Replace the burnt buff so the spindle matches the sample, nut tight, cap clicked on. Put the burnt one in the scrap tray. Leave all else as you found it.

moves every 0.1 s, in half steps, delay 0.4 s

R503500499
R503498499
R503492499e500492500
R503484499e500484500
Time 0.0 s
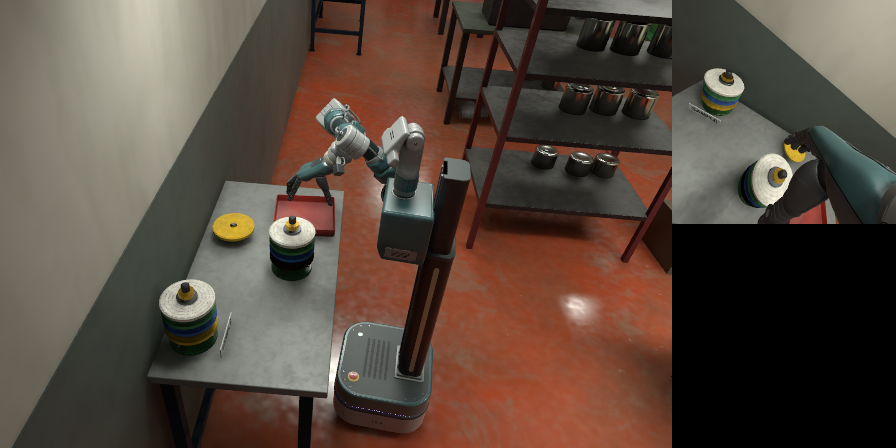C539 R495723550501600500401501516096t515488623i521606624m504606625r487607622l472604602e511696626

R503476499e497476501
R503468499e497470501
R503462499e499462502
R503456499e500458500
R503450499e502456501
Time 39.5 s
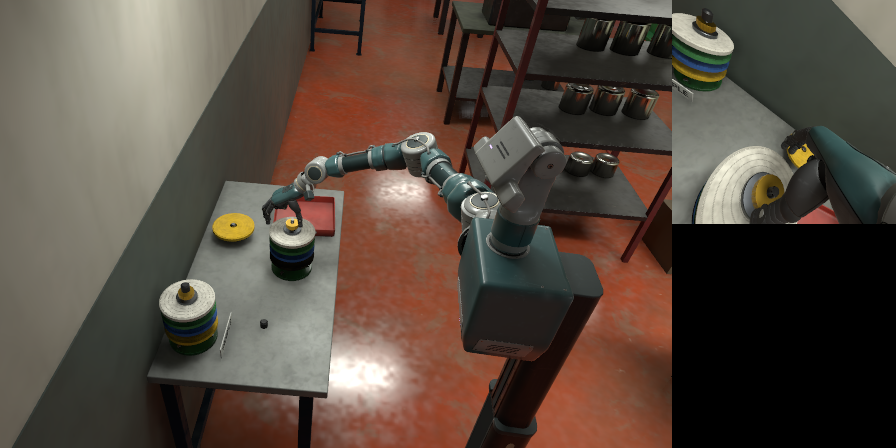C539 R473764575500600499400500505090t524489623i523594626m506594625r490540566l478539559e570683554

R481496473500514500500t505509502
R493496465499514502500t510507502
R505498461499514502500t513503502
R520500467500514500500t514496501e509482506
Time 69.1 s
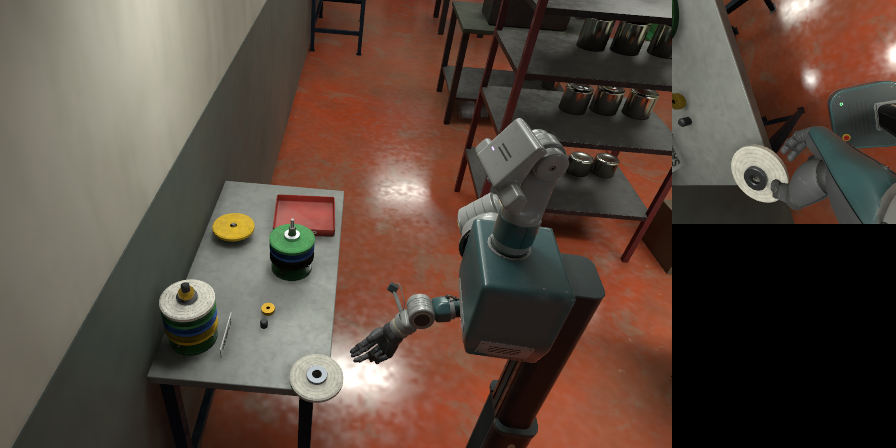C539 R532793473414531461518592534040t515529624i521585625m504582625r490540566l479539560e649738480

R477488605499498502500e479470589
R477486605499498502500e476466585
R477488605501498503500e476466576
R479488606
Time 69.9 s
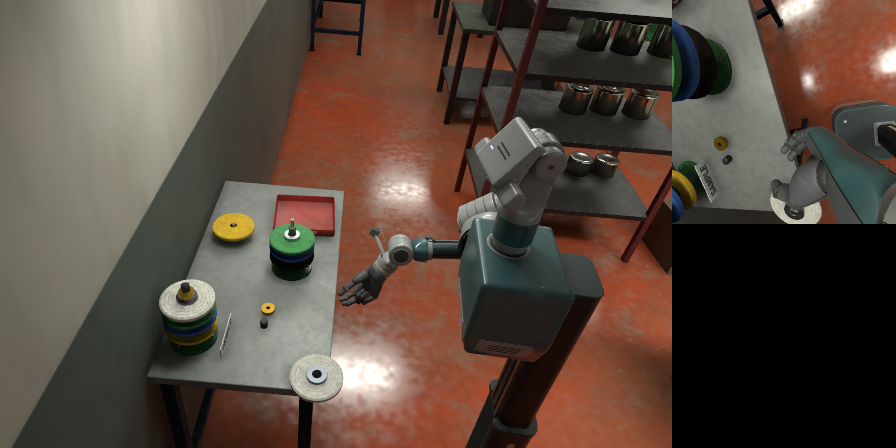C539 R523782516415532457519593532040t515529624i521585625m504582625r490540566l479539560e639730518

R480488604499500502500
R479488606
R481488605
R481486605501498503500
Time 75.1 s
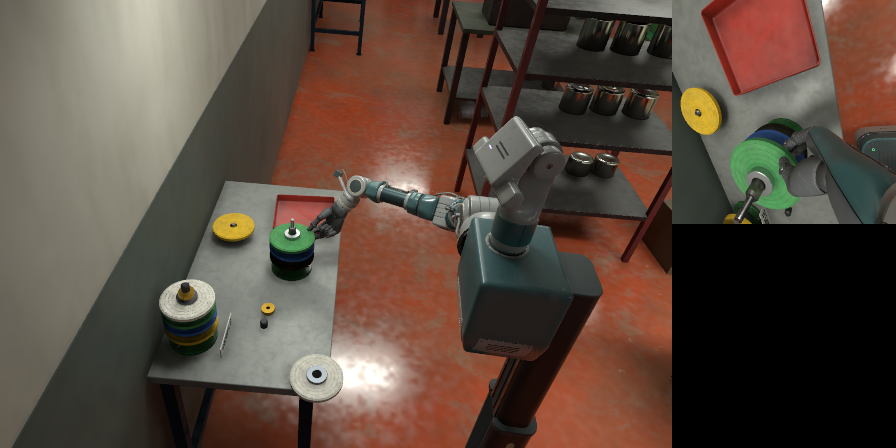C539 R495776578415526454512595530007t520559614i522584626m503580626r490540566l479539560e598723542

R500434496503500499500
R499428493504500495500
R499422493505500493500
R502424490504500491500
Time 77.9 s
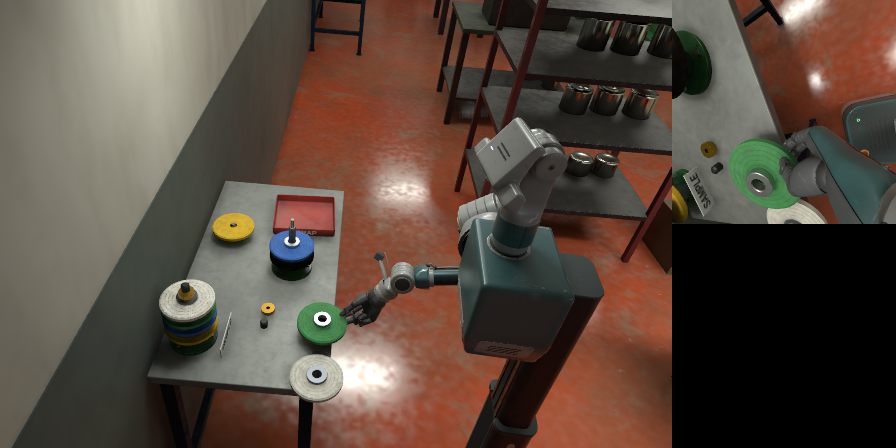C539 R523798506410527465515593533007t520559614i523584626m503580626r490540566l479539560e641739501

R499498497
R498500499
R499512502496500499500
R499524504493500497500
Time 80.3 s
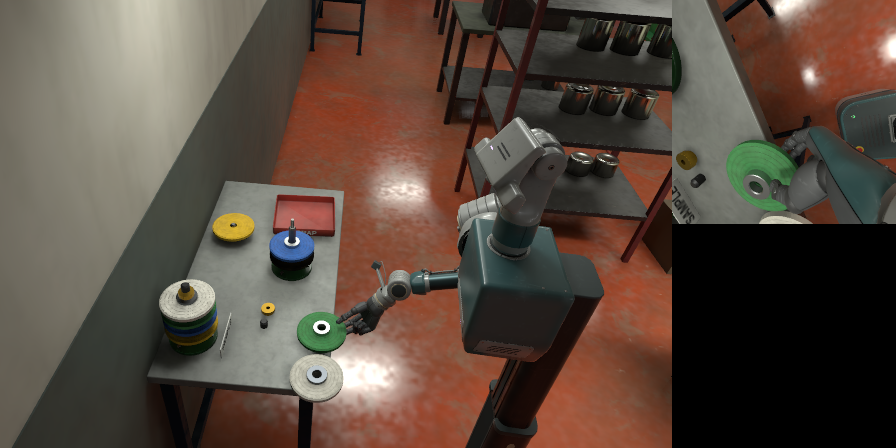C539 R524807506411528464519594527040t516528623i522585626m503581626r490540566l479539560e637740503

hold
hold
R498500499
R498502499
R498502499
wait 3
R506506500
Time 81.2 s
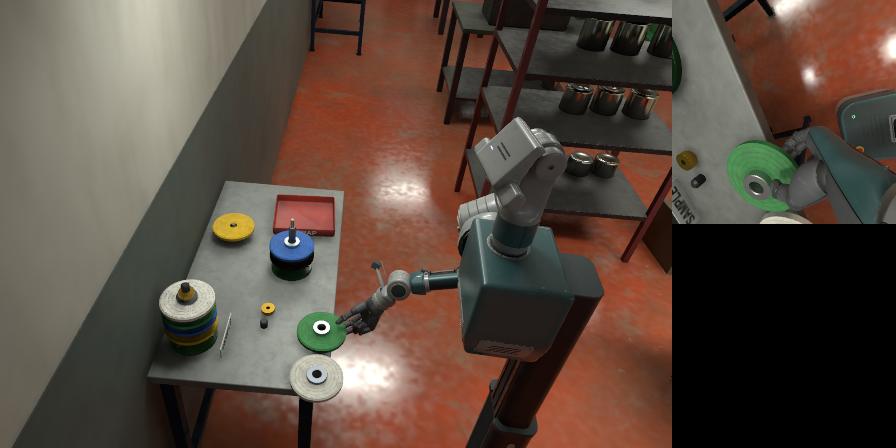C539 R523807506411528464519594527040t515529624i521585626m503581625r490540566l479539560e637740503

R516510504
R532508511
R545498516
R545476516501500498500
R535452514503498497500
R517424511504496495500e529460525
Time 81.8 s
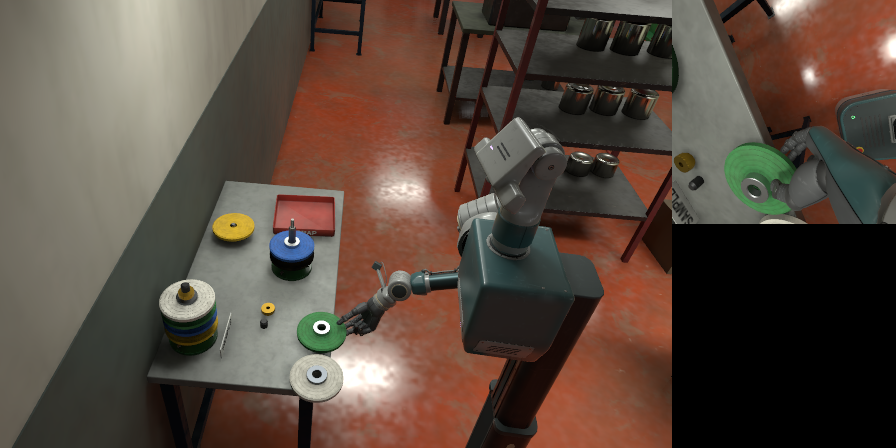C539 R525808506411528464519594527040t515529624i521585626m503581625r490540566l479539560e638740504

R498408514503496493500e516462535
R481420542502496494500e495466556
R469446572501496498500e476468575
R463470593499496502500e464470578
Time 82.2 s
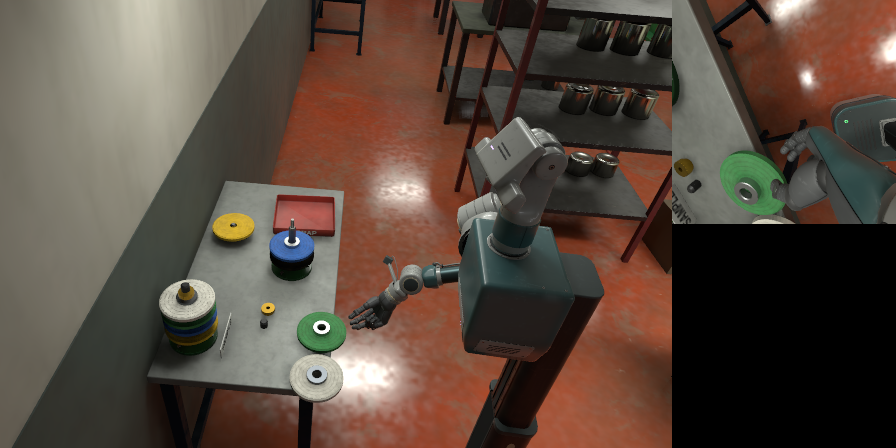C539 R534803510412530464520594529040t515529624i521585626m503581625r490540566l479539560e645733506

R462486599499496504500e456474571
R462494599499496504500
R463494602501496503500
R463492602501496503500
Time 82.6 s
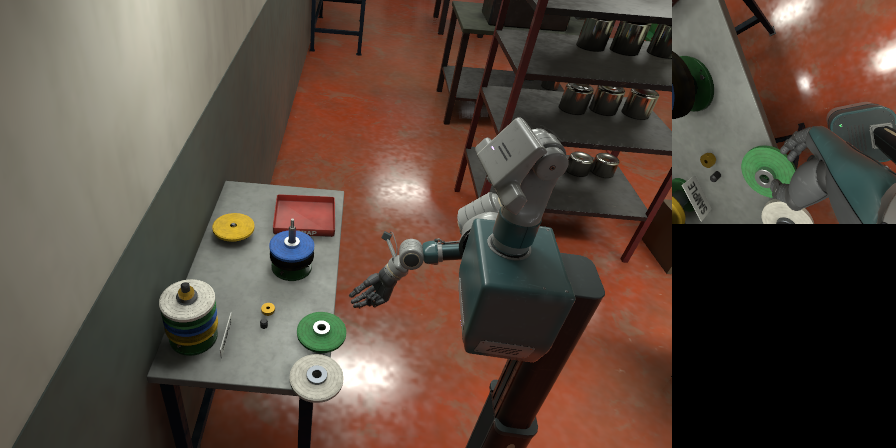C539 R532787520414534462523592531040t515529624i521585626m503581625r490540566l479539560e645725517

R463492602499496502500
R466494601499498502500
R466494601499498502500
R466494601499496502500
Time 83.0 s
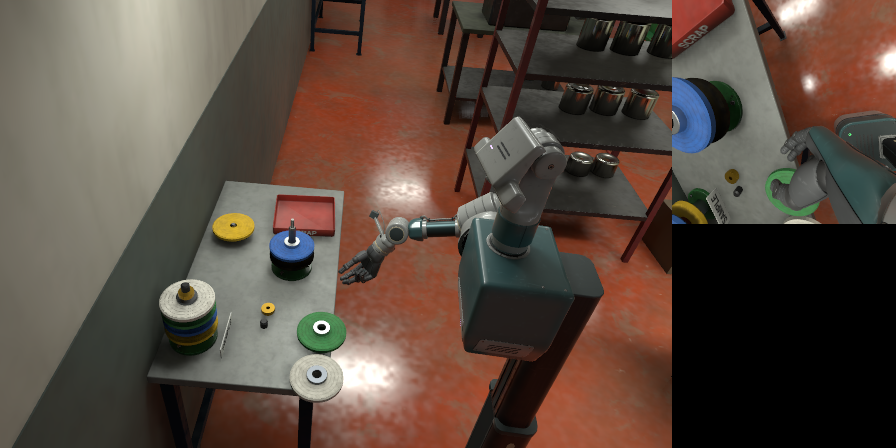C539 R523786542415531459519593531040t515529624i521585626m503581625r490540566l479539560e635721531

R464492600
R463496586499498502500
R460498568
R462502530
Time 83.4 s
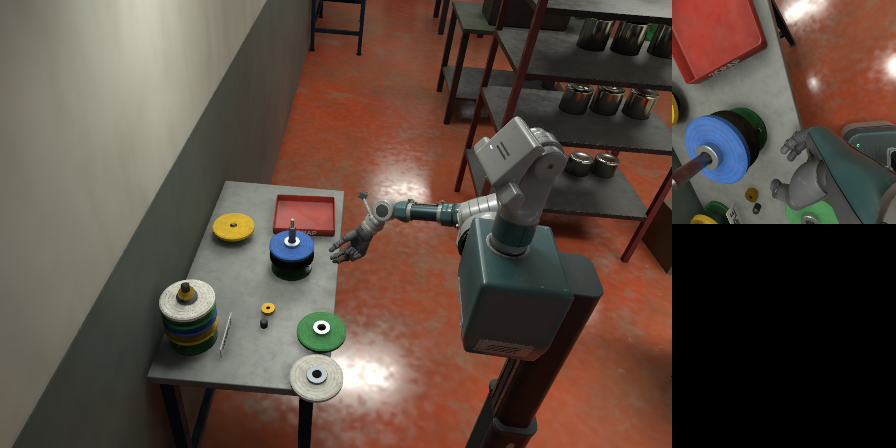C539 R515785564415529456517594530040t515529624i521585626m503581625r490540566l479539560e621721538

R470502499
R486502488
R497500492502500501500
hold
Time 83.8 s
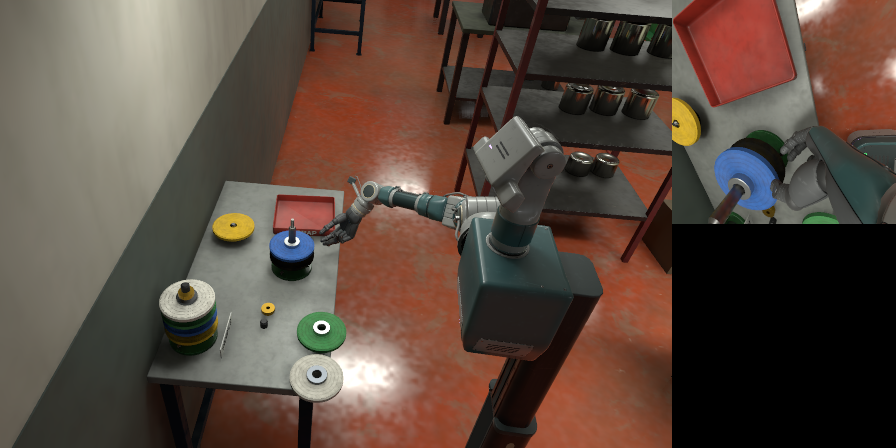C539 R506784583416527453514595529040t516529624i521585626m503581625r490540566l479539560e602723542

R501498496
hold
hold
hold
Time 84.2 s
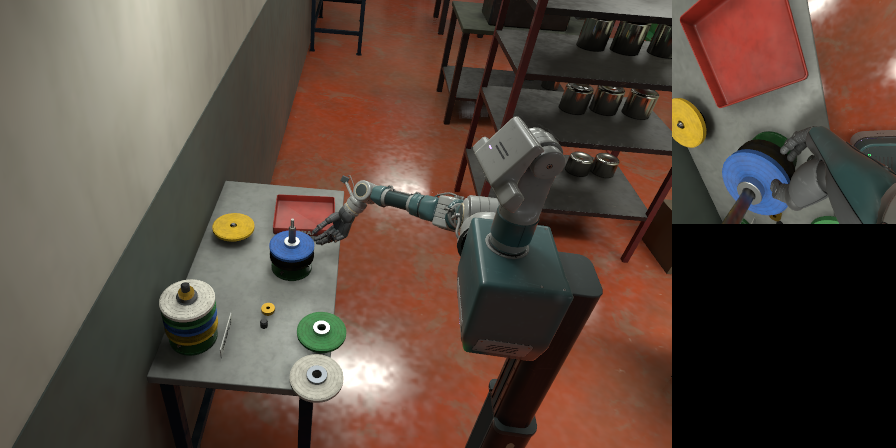C539 R502785583416528453514594530040t516529624i521585626m503581625r490540566l479539560e598723542

hold
R503496497
R506496496
hold
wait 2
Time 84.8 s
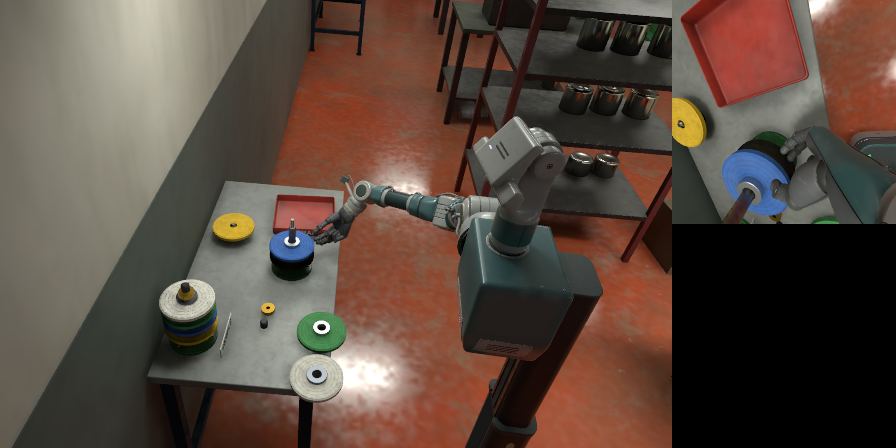C539 R502785583416528453514594530040t516529624i521585626m503581625r490540566l479539560e598723542

R494496489
R488496482
R485496483
R486496488
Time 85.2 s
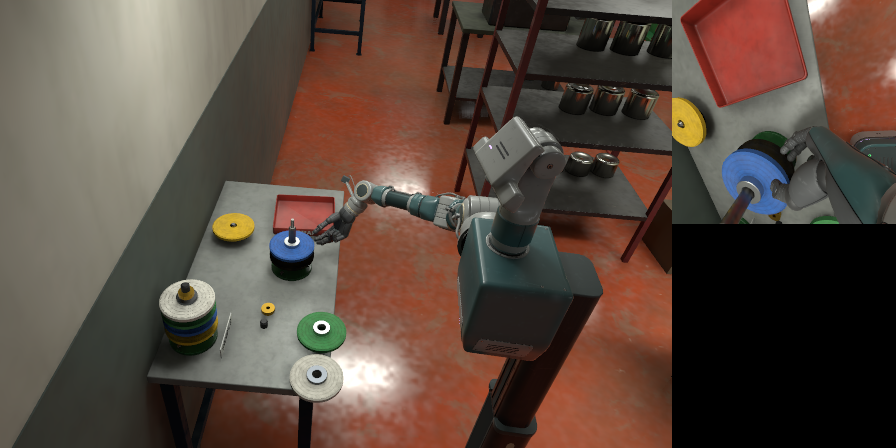C539 R502785583416528453514594530040t516529624i521585626m503581625r490540566l479539560e598723542

R486496488
R486496488
R486492488m501500500
R487492488
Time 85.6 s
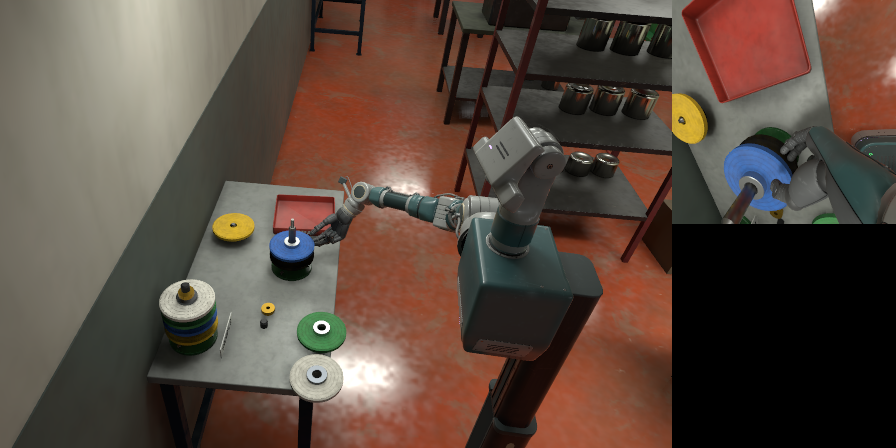C539 R499784580416528453514594530040t516529624i521585626m503581625r490540566l479539560e598724542

R492494493
Rm501499499
Ri500499499
Rm500498499
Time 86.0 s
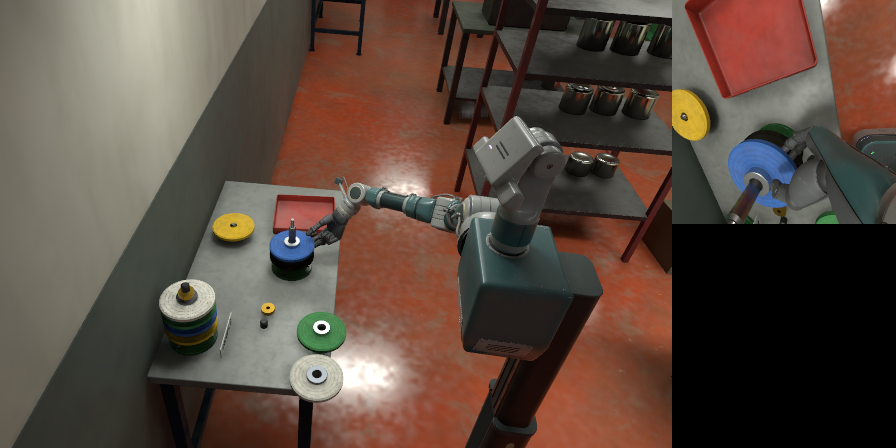C539 R496784578416528453514594530040t516529624i521586626m504582625r490540566l479539560e596724542

Rm499498500
Rt499508500i500491500m499499500
Rt502524494i501491501m499500501
Rt505531487m500494500
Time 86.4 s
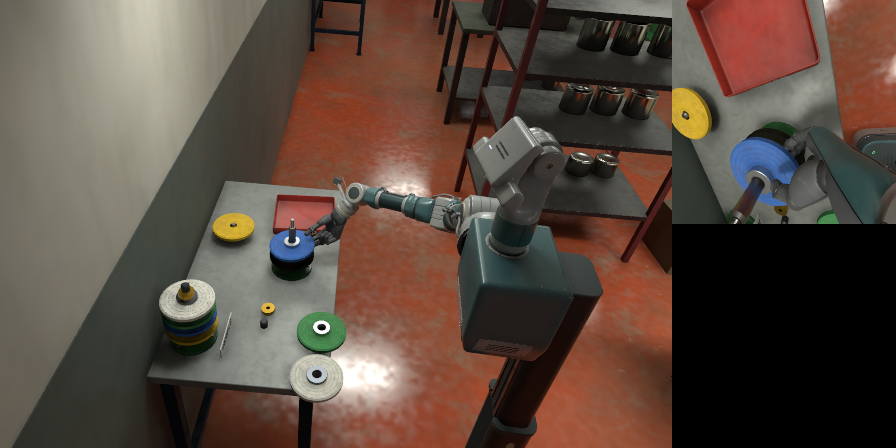C539 R495783578416528453514594530040t515529624i521585625m505582625r490540566l479539560e596724542

Rt506530485i501493501m500492500
Rt505522487i501492501
Rt505523484m500492500
Rt505524479i500490500m500490499
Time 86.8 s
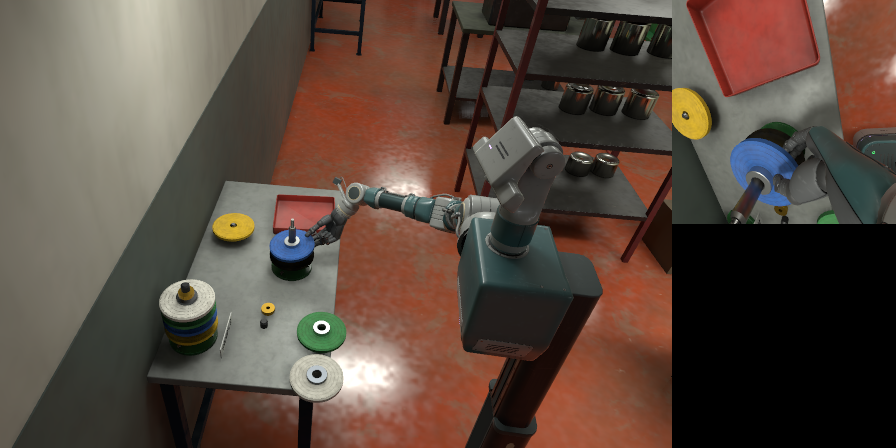C539 R495784578416528453514594530023t516542622i521581625m504581625r490540566l479539560e596724542

Rt504522480m500489499
Rt503521482i499487500
Rt502519483
Rt501519483
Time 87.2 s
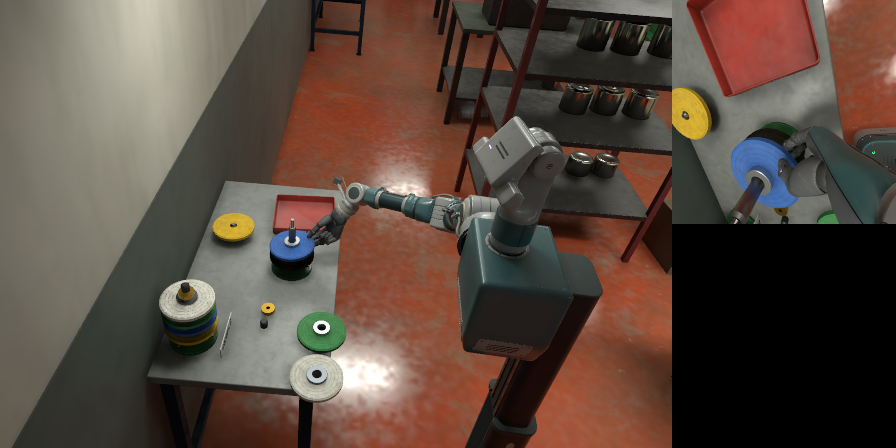C539 R495784578416528453514594530008t520558615i523583627m504579626r490540566l479539560e596724542

hold
hold
R504498495500502506500
R506498496501502513500
R507500494501502518500
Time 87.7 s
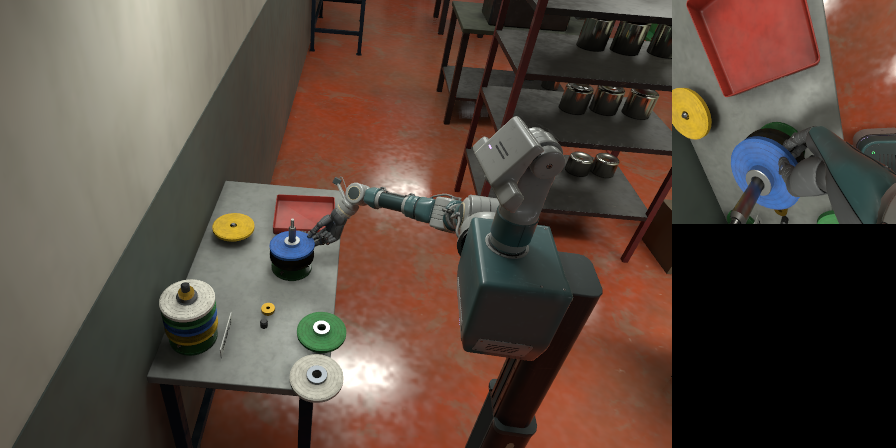C539 R495784578416528453515594530008t521559614i522585627m503579627r490540566l479539560e596724542

R507498494502502522500
R504478495
R501456496
R501442496
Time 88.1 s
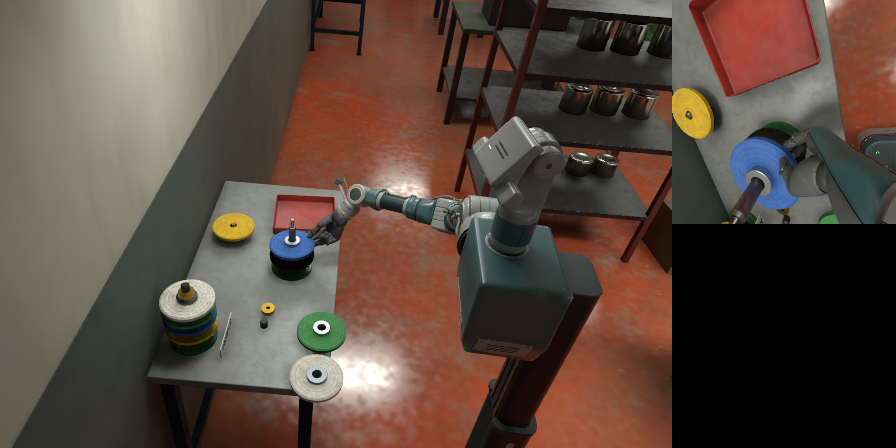C539 R495783578415524454511595530008t520559614i522584627m503579627r490540566l479539560e597725541

R502442494
R500440496e514472519
R500440496502498501500
R500432496503498497500
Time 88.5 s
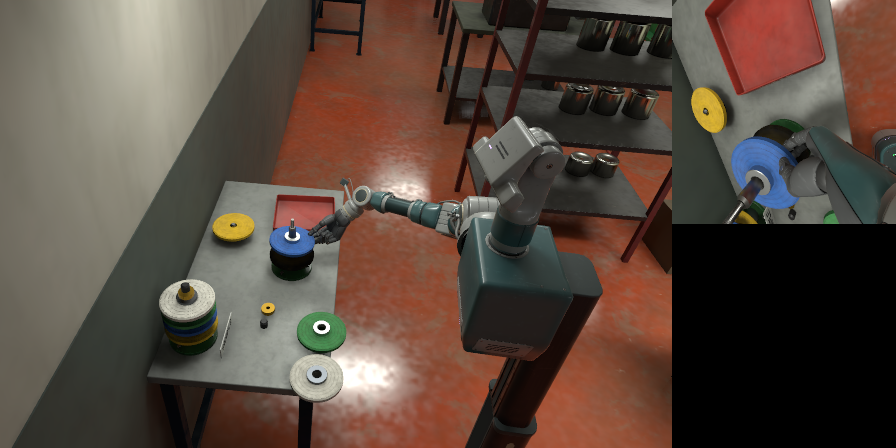C539 R496779578412517455502595531008t520559614i522585627m503579627r490540566l479539560e601727539

R499426493505498493500
R499420491506500491500
R505424483504500491500
R520450456
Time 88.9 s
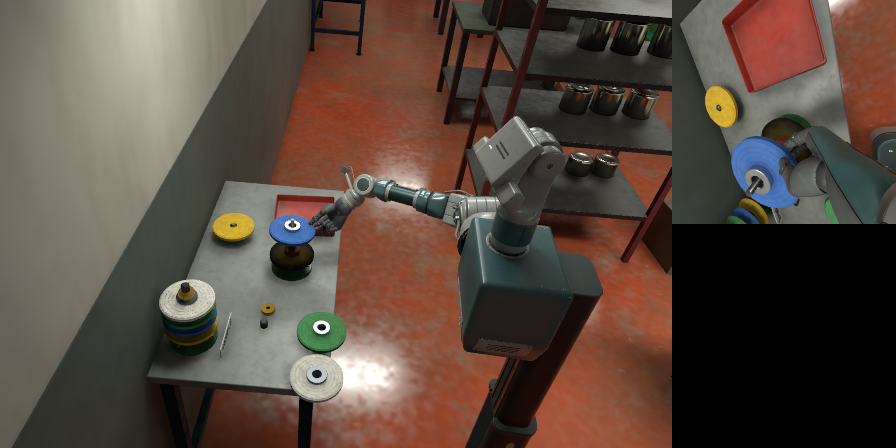C539 R496767578412517455503595532008t520559614i522585627m503579627r490540566l479539560e605721543

R534480427
R544500412
R547510411e560518468
R547532420
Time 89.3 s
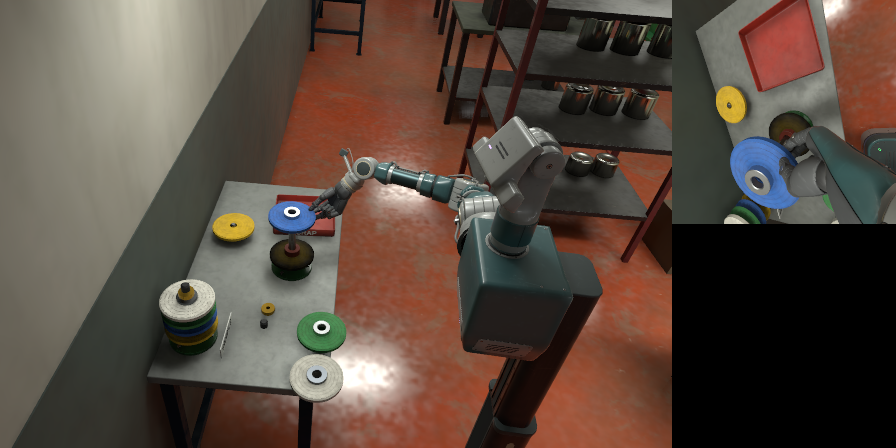C539 R496751576414525456509593535008t520559614i522585627m503579627r490540566l479539560e609710548

R547550433
R546570450500502500500
R543582463
R538590476499502502500
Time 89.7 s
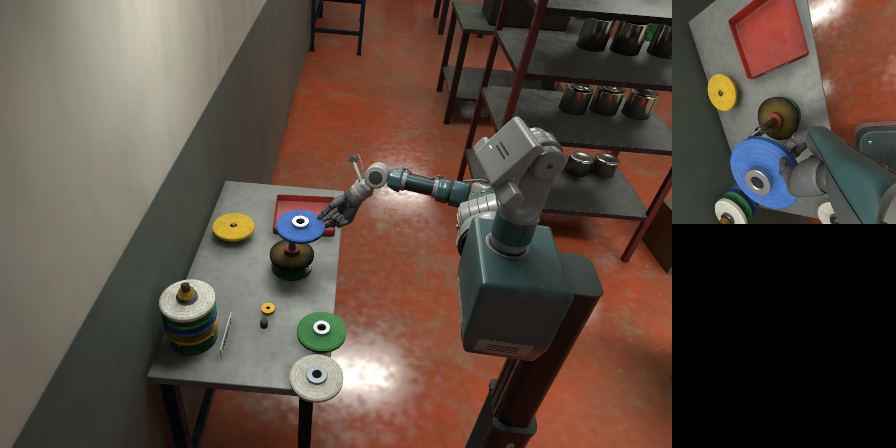C539 R504750560414526456510593535008t520559614i522585627m503579627r490540566l479539560e622712544

R536592486499504502500
R534592490500504500500e513528467
R533592492500504500500e508526471
R532588491500504500500e504528469
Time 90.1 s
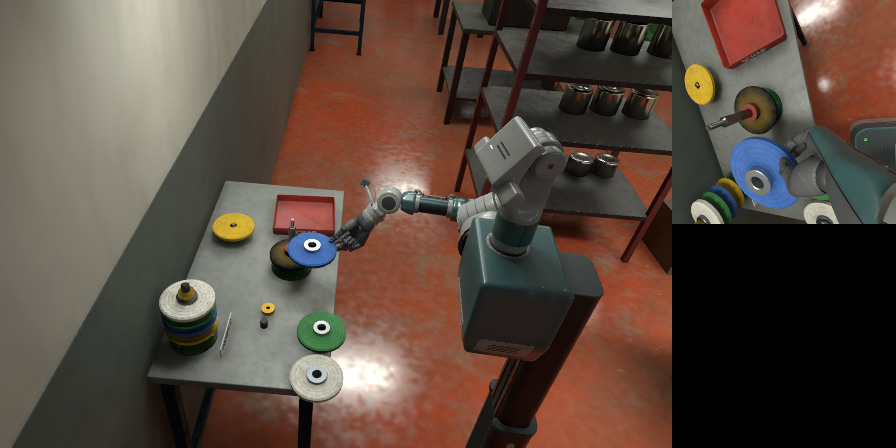C539 R514764549413526457510593535008t520559614i522585627m503579627r490540566l479539560e631719534

R529580492500504500500e501528470
R522560494
R515538495500502500500
R508518497
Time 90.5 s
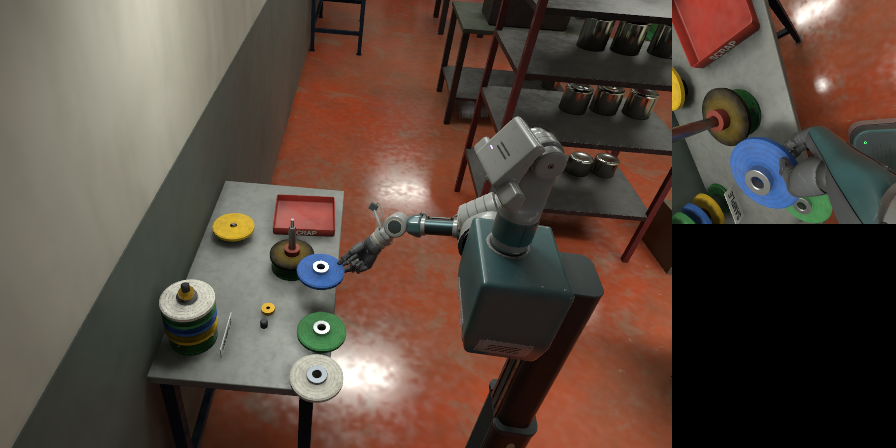C539 R522784547412525459510593535008t520559614i522585627m503579627r490540566l479539560e635726527

hold
hold
hold
hold
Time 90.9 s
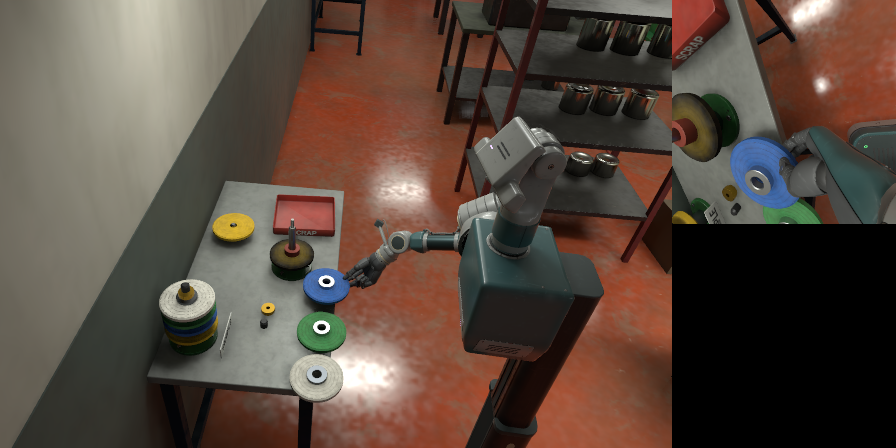C539 R526798545411525461511593534008t520559614i522585627m503579627r490540566l479539560e635730521

hold
R498498499
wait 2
R499498497
hold
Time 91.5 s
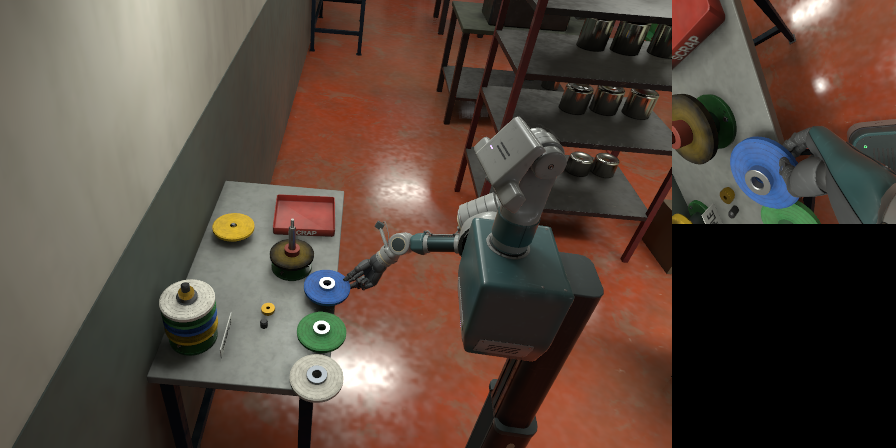C539 R527799545411525461511593534008t520559614i522585627m503579627r490540566l479539560e635731521

R499500497
R501512498
R501524498498500499500
R501526498
R500524500498500499500
R501520498
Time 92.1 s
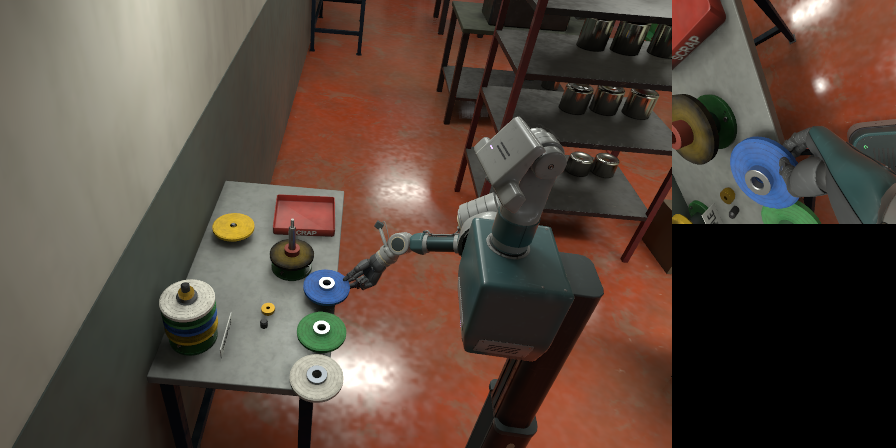C539 R526799546411525461511593534008t520559614i522585627m503579627r490540566l479539560e634731521

R501514498
hold
hold
Rt499496503i499503499m500502500
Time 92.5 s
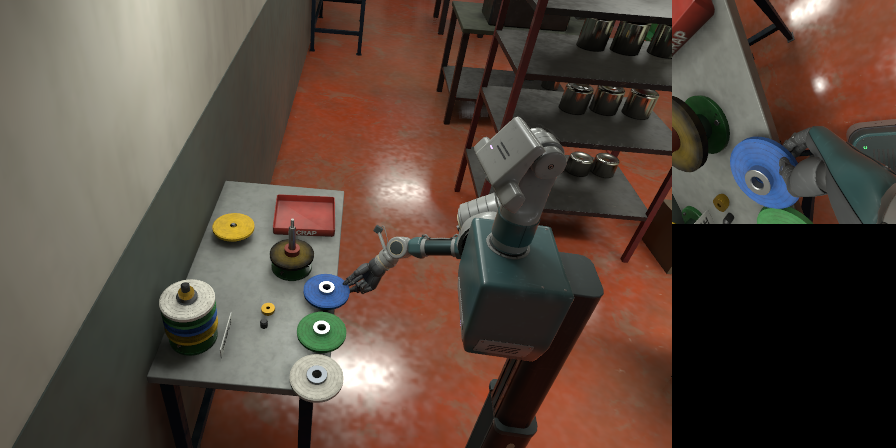C539 R527805546412525461512594533008t520559614i522585627m503579627r490540566l479539560e632733520

Rt498479507i497506498m500503500
Rt500477508m500504500
R500502496t500478506i498505498m500502500
R499500497t498482504i501498499m500500499
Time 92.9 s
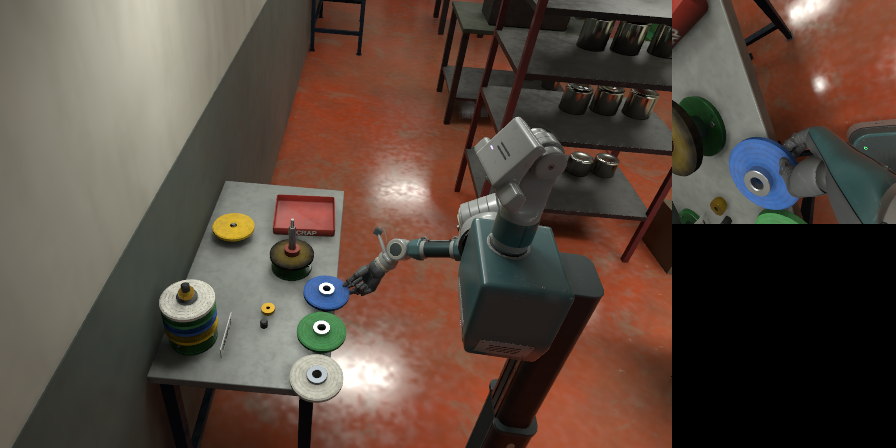C539 R527806546412525461512594533008t520559614i522584627m503579627r490540566l479539560e631734520

Rt497491502i502496500
Rt497496502m501500499
Rt498500501
hold
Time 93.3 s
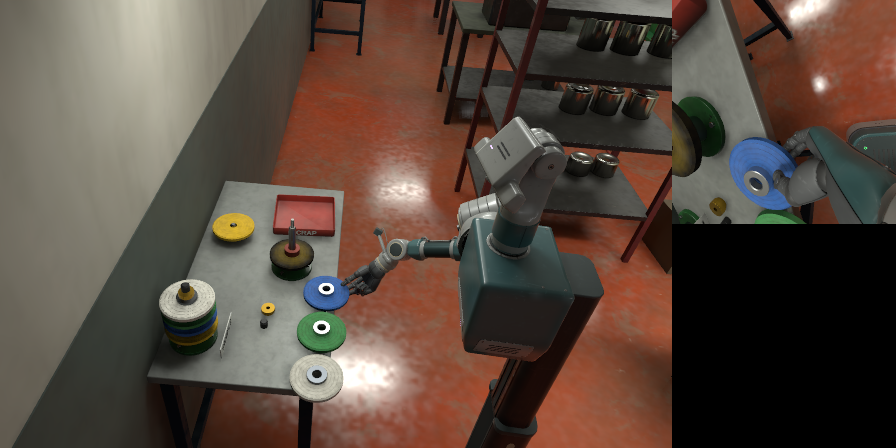C539 R527807546412525461512594533033t519538621i519590625m503582627r490540566l479539560e631734520

Ri500499500
hold
hold
R504504500
R512510503
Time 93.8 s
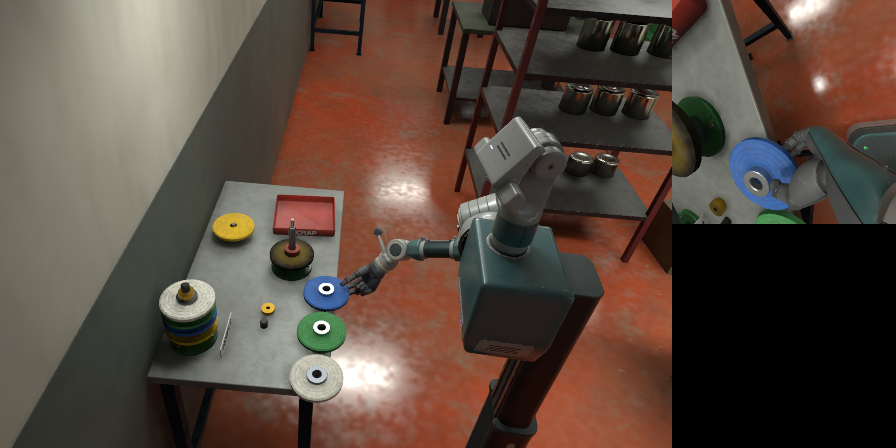C539 R527807546412525461512594533039t515529624i521586625m504582626r490540566l479539560e631734520

R524508510
R535500514
R543490517501500498500
R543476517499500497500
R527450513499500493500
R509428506500498489500
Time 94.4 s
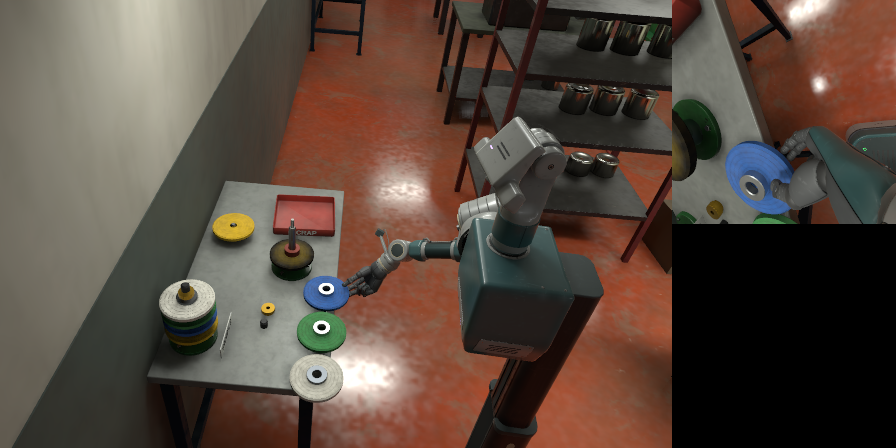C539 R529808547412525461512594533039t515529624i521585625m504582626r490540566l479539560e632734519

R496422499500498489500
R494430498497498490500e512450535
R494448498499498493500e506462528
R496468499500500496500
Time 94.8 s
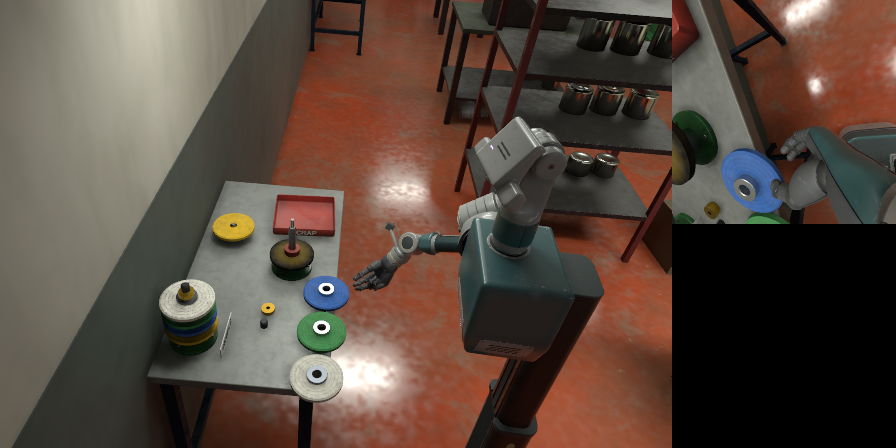C539 R538803551412527461515594532039t515529624i521585625m504582626r490540566l479539560e638729521

R499484497
R499490497
hold
hold
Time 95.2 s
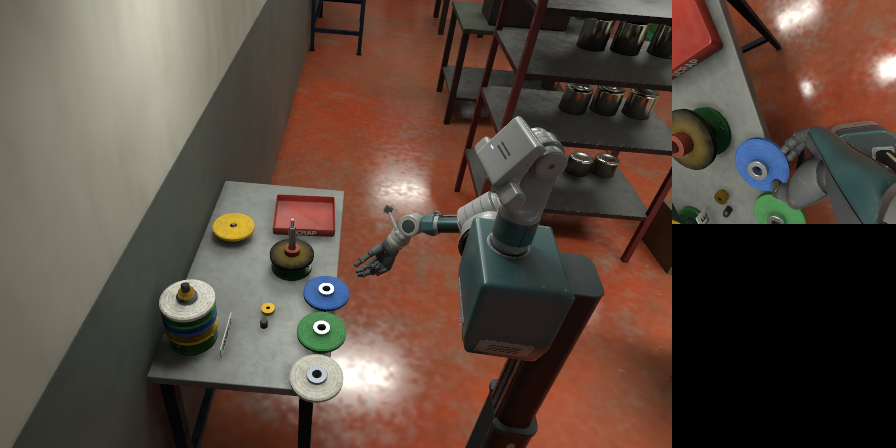C539 R537788552415534459521592532039t515529624i521585625m504582626r490540566l479539560e641718528

hold
hold
hold
B500497501
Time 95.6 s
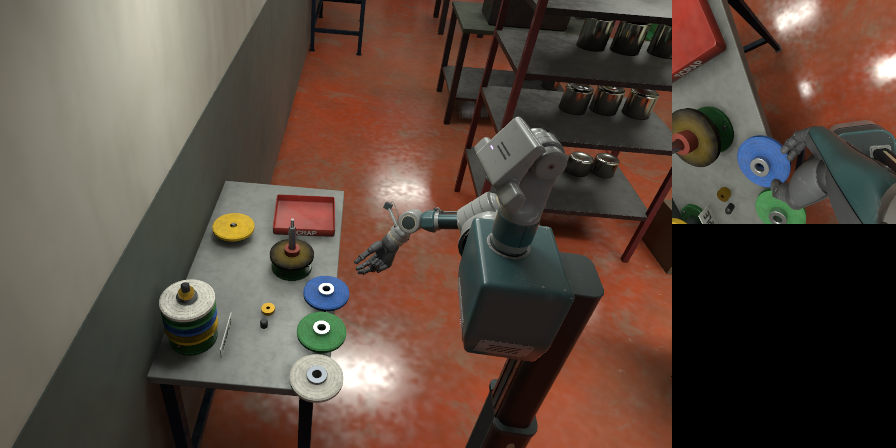C539 R537786552415534460522592532039t515529624i521585625m504582626r490540566l479539560e642716529

B501492503
B501485505
R499502502 B502480506
B502474508
B503470509
B503465511
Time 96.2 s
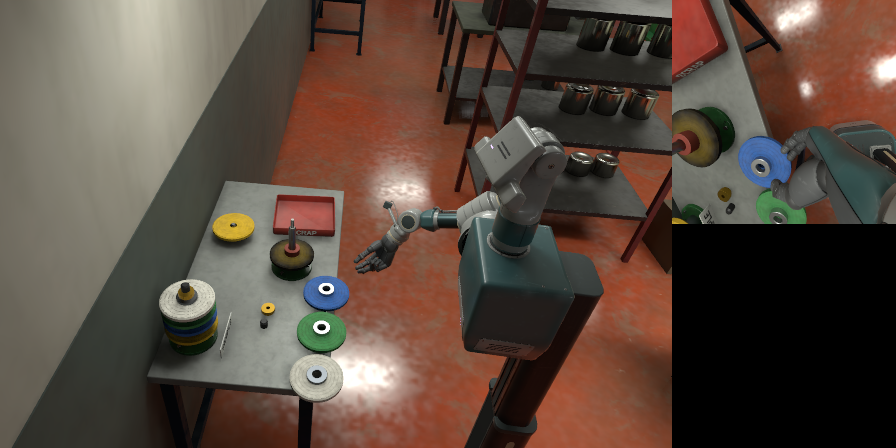C539 R537786553415534459522592532039t515529624i521585625m504582626r490540566l479539560e642717530

B504462512
B504458514
B504456514
B504454515
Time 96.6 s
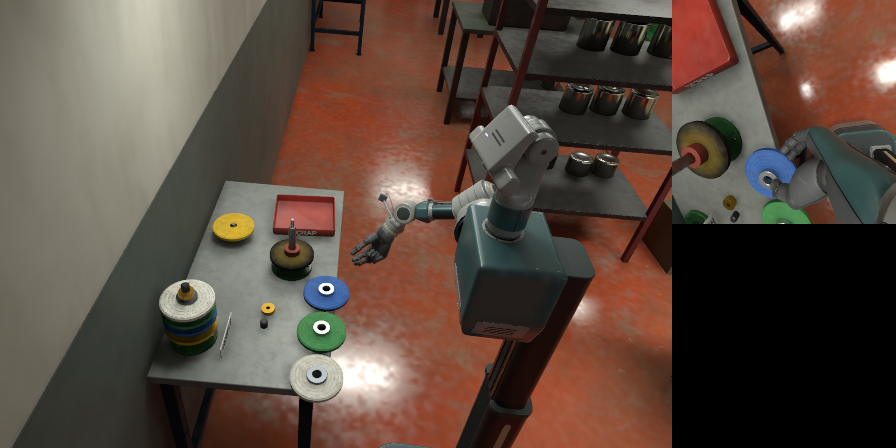C539 R534786563416534457521592533039t515529624i521585625m504582626r490540566l479539560e640717541

B505453515
B505452515
B505452515
B504453515
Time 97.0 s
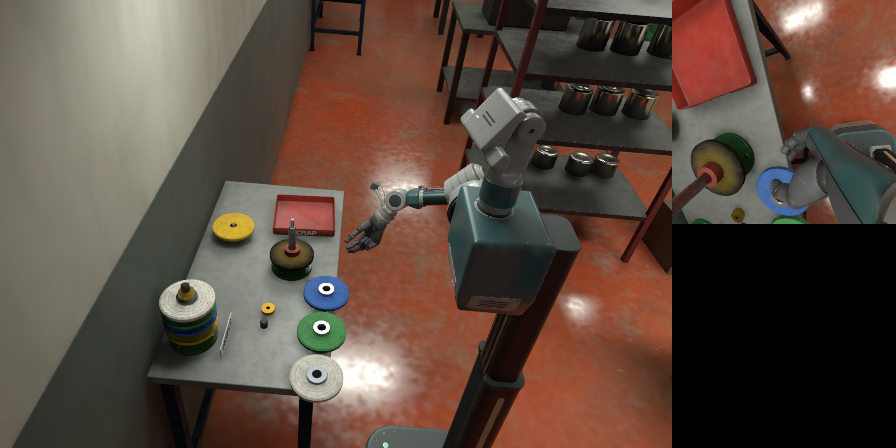C539 R529786579418534454520592533039t515529624i521585625m504582626r490540566l479539560e636717561

B504455514
B504457514
B504460513
B503464512
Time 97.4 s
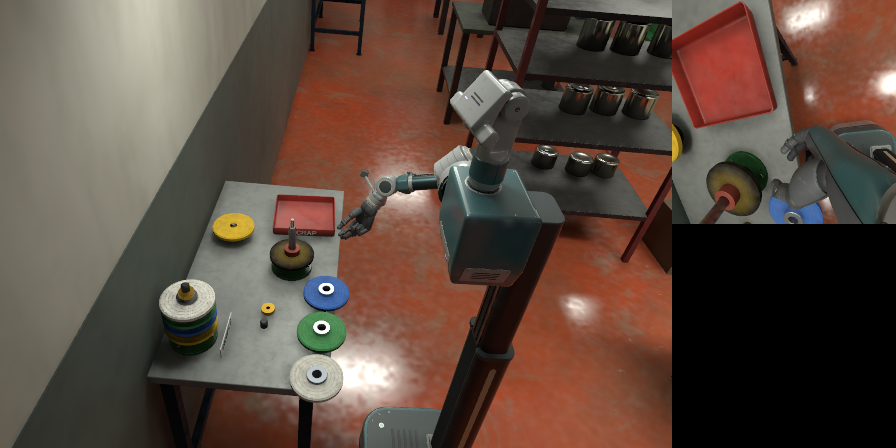C539 R522786596420534450518592534039t515529624i521585625m504582626r490540566l479539560e630717583

B503468510
B503472508
B502477507
B501483506
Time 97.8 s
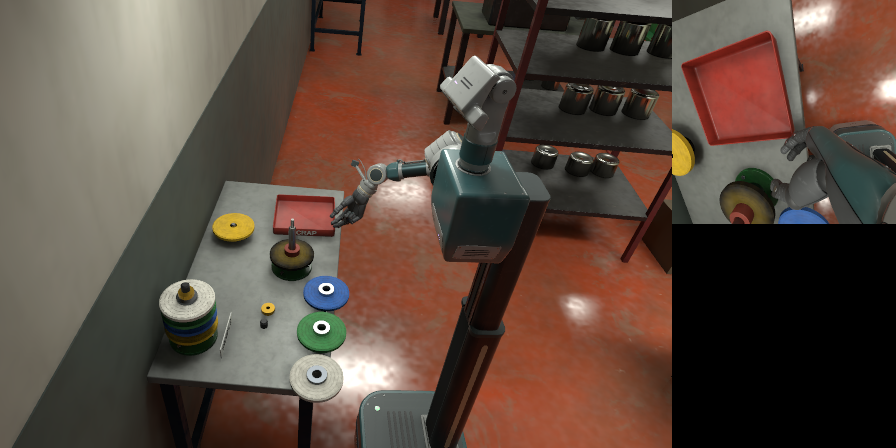C539 R516786611423534447517592535039t515529624i521585625m504582626r490540566l479539560e624717603

B501489504
hold
hold
hold
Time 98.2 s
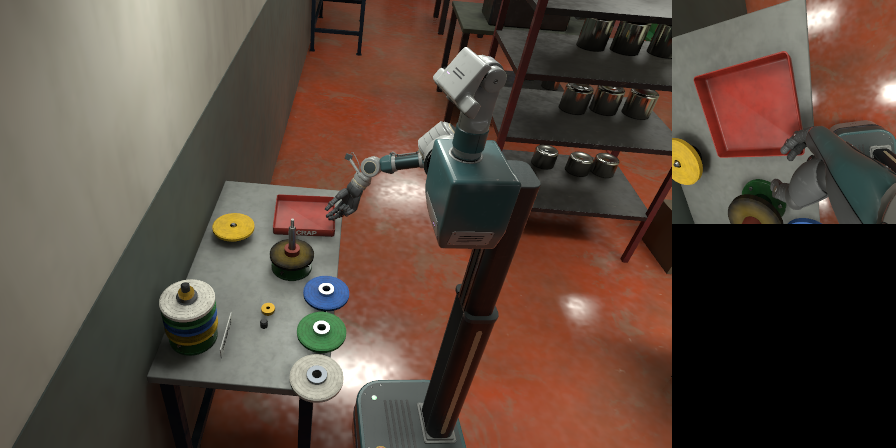C539 R512786621424534445516592535039t515529624i521585625m504582626r490540566l479539560e619716616

hold
hold
R495502485500496500500
R488502465499492502500
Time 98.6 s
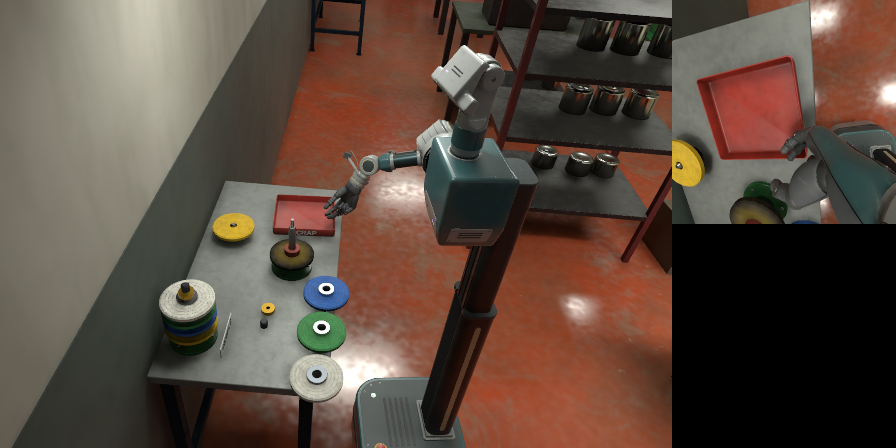C539 R511786622424534445516592536039t515529624i521585625m504582626r490540566l479539560e618716619

R480502442497488503500
R474502425497484503500
R471504413496480505500
R466508407496478505500
